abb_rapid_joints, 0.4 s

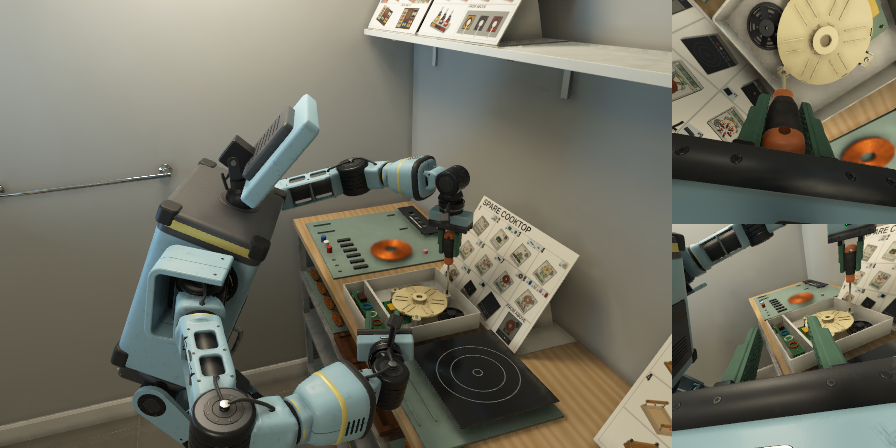R joints 101 74 -87 110 -2 53 -102, 442 -196 206, 1 100 -1, 100 -1 1, 50. L joints 128 15 -94 53 99 -96 -86, 645 146 187, 0 0 -100, -83 56 0, 33. Torso joints 411. Base. Camera 395 -1115 855, -5 91 -42, 100 3 -4
T_ROB_R: MoveAbsJ [101.3,73.7,-87.5,110.2,-1.6,52.7,-101.9], vmax, fine, tool0;
T_ROB_R: g_MoveTo 50.3;
T_ROB_L: MoveAbsJ [127.5,15.0,-93.5,52.6,99.0,-96.0,-86.4], vmax, fine, tool0;
T_ROB_L: g_MoveTo 32.5;
Set_torso [411.4];
Set_base [0.0,0.0,0.0];

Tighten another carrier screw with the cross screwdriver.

T_ROB_R: MoveAbsJ [101.3,73.7,-87.4,110.3,-1.6,52.6,-101.9], vmax, fine, tool0;
T_ROB_L: MoveAbsJ [127.7,15.2,-92.3,52.6,98.3,-97.1,-116.3], vmax, fine, tool0;
T_ROB_L: g_MoveTo 0.2;
Set_base [0.0,0.1,0.0];
